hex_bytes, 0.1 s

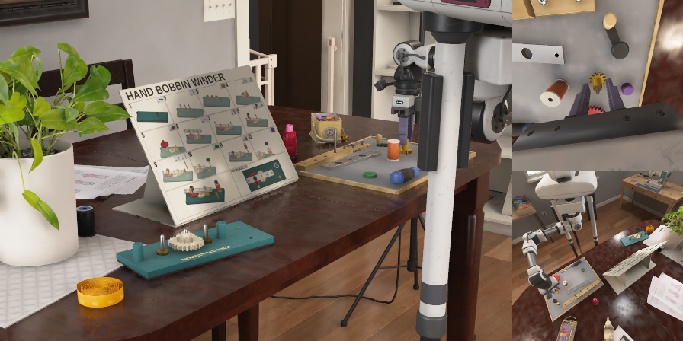R 388 537 2185, 0 100 0, 49 0 87, 29. Base. Camera 583, 0 27 96, 100 1 0

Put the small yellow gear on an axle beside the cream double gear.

7FC808816800800800BBC800800800
